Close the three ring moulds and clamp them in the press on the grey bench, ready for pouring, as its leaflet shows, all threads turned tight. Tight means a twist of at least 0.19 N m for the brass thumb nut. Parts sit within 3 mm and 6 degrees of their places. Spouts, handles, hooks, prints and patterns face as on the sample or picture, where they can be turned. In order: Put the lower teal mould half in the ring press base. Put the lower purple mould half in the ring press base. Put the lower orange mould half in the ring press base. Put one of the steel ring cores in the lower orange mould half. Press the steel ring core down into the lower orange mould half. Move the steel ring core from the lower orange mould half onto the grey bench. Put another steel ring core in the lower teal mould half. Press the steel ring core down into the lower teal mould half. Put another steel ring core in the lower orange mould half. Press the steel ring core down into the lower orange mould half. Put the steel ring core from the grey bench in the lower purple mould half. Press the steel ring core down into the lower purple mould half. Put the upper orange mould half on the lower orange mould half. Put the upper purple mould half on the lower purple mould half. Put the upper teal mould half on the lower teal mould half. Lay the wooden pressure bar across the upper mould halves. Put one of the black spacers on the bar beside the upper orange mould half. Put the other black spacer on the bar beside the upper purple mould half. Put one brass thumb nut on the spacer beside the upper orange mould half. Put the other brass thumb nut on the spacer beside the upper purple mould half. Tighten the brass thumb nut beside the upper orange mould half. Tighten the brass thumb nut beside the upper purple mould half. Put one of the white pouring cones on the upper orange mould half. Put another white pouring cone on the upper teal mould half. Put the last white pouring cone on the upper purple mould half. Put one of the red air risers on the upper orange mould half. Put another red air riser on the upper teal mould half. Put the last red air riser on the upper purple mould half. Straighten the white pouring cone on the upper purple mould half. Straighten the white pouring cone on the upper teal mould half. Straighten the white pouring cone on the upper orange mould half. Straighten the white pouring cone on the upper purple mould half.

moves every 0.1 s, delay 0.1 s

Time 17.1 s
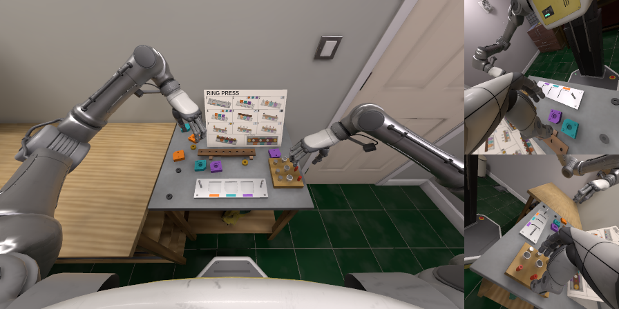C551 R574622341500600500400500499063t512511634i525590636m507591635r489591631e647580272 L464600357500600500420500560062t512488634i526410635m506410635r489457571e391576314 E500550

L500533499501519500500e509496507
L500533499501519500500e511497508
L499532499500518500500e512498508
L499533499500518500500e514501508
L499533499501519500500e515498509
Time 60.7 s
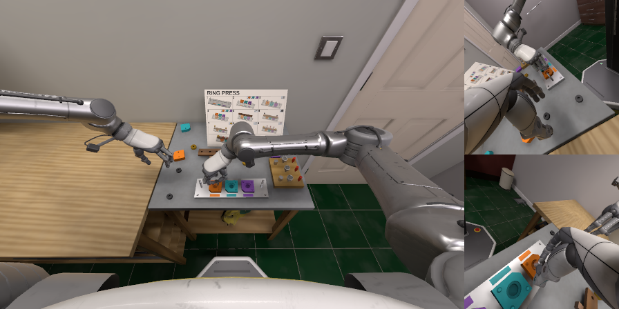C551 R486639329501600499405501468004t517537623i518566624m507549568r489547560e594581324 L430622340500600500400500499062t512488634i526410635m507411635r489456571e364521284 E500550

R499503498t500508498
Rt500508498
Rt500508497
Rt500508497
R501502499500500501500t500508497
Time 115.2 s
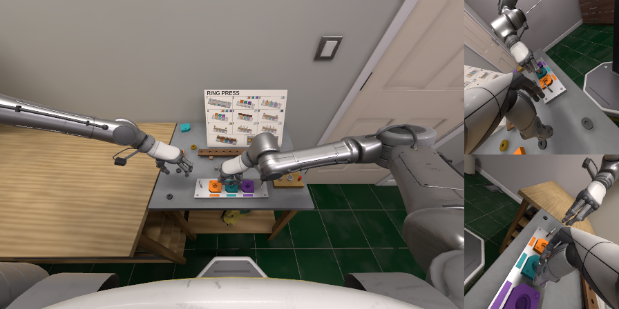C551 R502642328500600500400500499004t517537622i518566623m507548568r489547560e612574317 L448629334501600500400501499063t512489634i525410636m507409635r489457571e370523294 E500550

R500500499t500507498
R501504500500500501500t500507498
R502507501t500507498
R502506500500500501500t500507498
R501503500t500507498
R501502500t500507498
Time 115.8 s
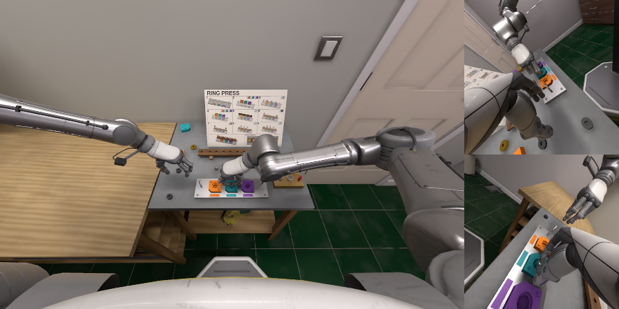C551 R502644329499600500400499499004t517537622i518566623m507548568r489547560e612575316 L448629334501600500400501499063t512489634i525410636m507409635r489457571e370523294 E500550

R500501499t500507498
Rt500507498
Rt499507498
R501500499t499507498
Rt499507498
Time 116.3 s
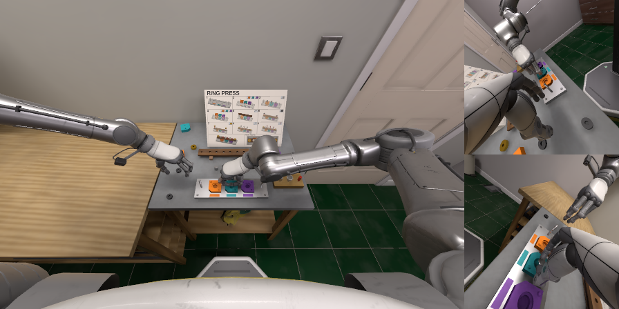C551 R502645329499600500400499499004t517537622i518566623m507548568r489547560e612576316 L448629334501600500400501499063t512489634i525410636m507409635r489457571e370523294 E500550

Rt500511496i502490495m500500501r500500501
Rt501518493i503483491
Rt501522491i504479489
R500501499t501521491
R500503499t501521491m500500499
R501505498t501521491r500500499
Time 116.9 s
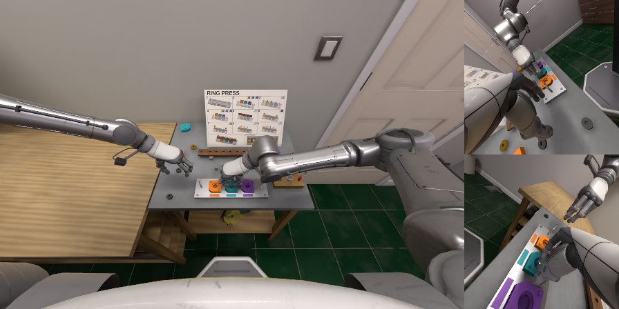C551 R502645329499600500400499499003t518538622i520565623m507548569r489547561e612576316 L448629334501600500400501499063t512489634i525410636m507409635r489457571e370523294 E500550

R501505498t501521492
R501505498t501521492
Rt501521492
Rt501521492
Rt501521492
Rt501514495i501486493
R501502498t500503499i500496499
R501500498t500499500i500500501
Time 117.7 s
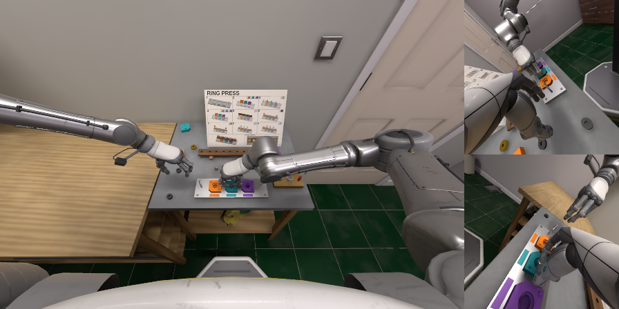C551 R502646329498600500400498499003t518538621i520565623m507548568r489547560e612577316 L448629334501600500400501499063t512489634i525410636m507409635r489457571e370523295 E500550

R501500499i501501500
R501500499t500499500 Lt500497500i500502500m500502500
Ri500502500 Lt501494500i500506500m500506500
R501497498t500497500i500504500 L501497499t501491500i500509500m500509500
R501489498t499493500i499507500m500499505r500498504 L503491500t502489500i500511500m500511500
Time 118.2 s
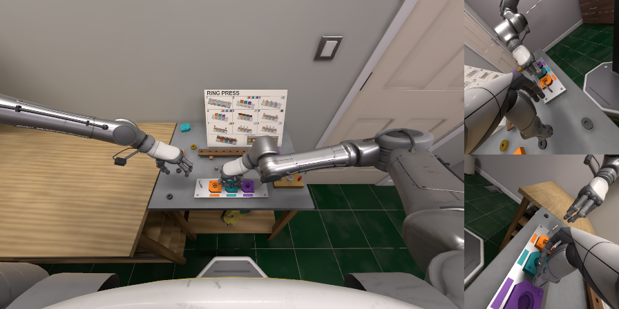C551 R502645329499600500400499499006t517536621i521567623m507548568r489547560e612576316 L448629334501600500400501499059t512486634i525412636m507411635r489457571e370523295 E500550

R502480499500503500500t499495500i498504500m500499506r500498505 L509486502500501501500t502490500i500511500m500511500
R506473500500510500500t499496501i498503501m500500506r500499506 L521486506t502490500i500511500m500511500
R513471501500516500500m500500506r500499506 L533491511t501491500i500511500m500511500e523493525
R524475502500518500500m499500506r500499505 L542497515t501491500i500506500m500505500e535493535
R533483503500518500500t500499500i499500500r500499504 L548502515t500497500i500505500m500505500e544493539
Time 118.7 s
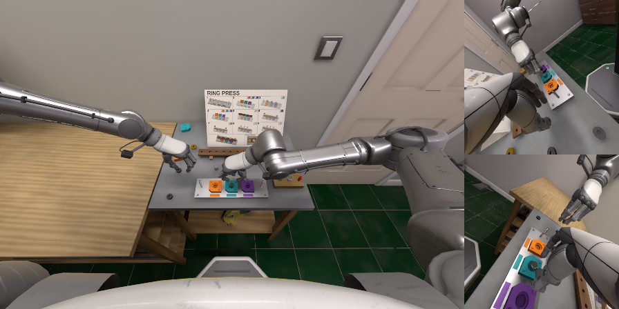C551 R505635329499600500401499513015t516530622i518573624m507548575r489545567e617573314 L456624337500600500400500500027t515472634i525429636m507428635r489457571e376519300 E500550

R538491504500518500500m500500503 L553505509501500500500t500497500e551488538
R540497504500518499500r500500502 L555506500e567478537
R541501504500518499500m500500501 L554506488t500501500
R540503504500518500500 L551506480t500499500e617453523
R541504504500518500500 L546505476t500499500e602471510
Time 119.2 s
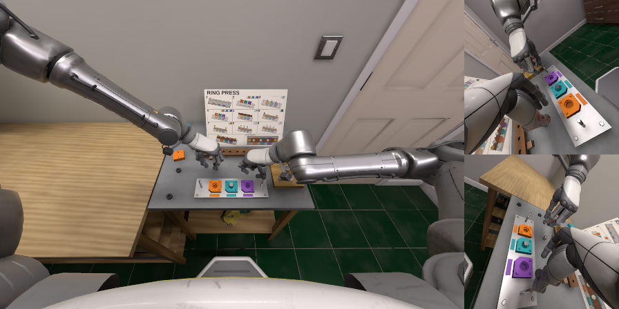C551 R524630332499600500411499546015t516529622i517573624m507547580r489544571e633572299 L484627340500600499400500500018t516467634i525433636m507433635r489457571e413506319 E500550

R540505504500518499500 L541509475
R538506504500518499500 L532513477
R536506505500518499500e516495474 L524516482
R533508504500518499500 L513517489
R527511503500517499500 L505516495
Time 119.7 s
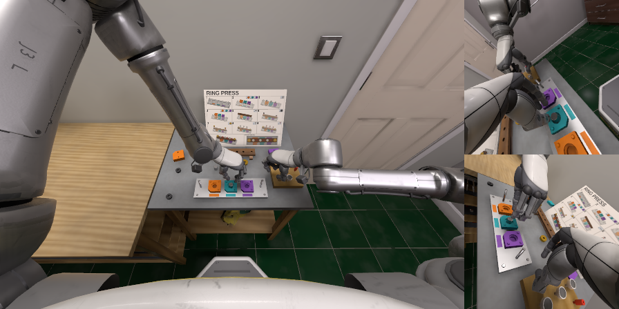C551 R545633335499600500432500573015t516529622i517573624m507547580r489544571e644571283 L503633329499600500400499499017t516466634i525433636m507433635r489457572e455499322 E500550

R515513501500514500500 L501512498
R506511500500509500500 L499507499
R501506499500504499500 L498505499
L498505499
L498506499
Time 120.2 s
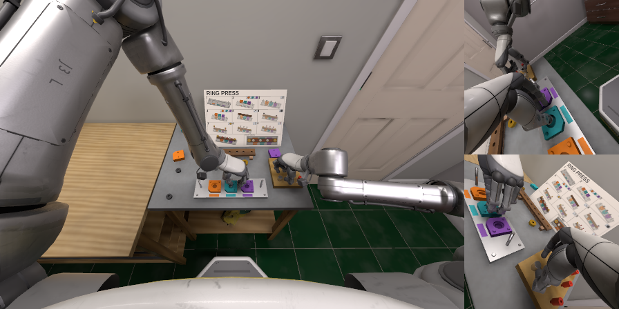C551 R554639336499600499449500586015t516529622i517573624m507547580r489544571e646575276 L505639328499600500400500499017t516466634i525433636m507433635r489457571e460504324 E500550

R499499500500500500500 L498508499
L498510499
L498512498
L498512498
Lt499503502
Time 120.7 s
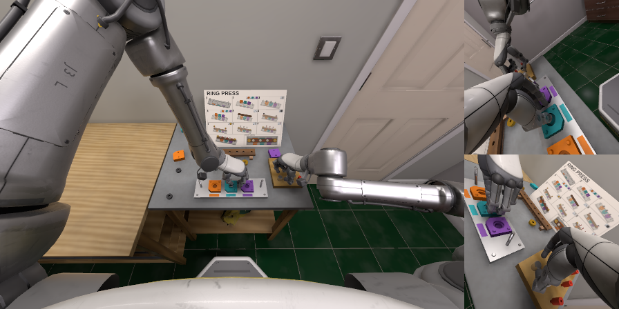C551 R554639337500600499449500586015t516529622i517573624m507547580r489544571e646576277 L505640329499600501400499499014t516463633i525433636m507433635r489457571e461505325 E500550

hold
Lt499505503
hold
Lt499506503
R498499500
R498499501 Lt499507502
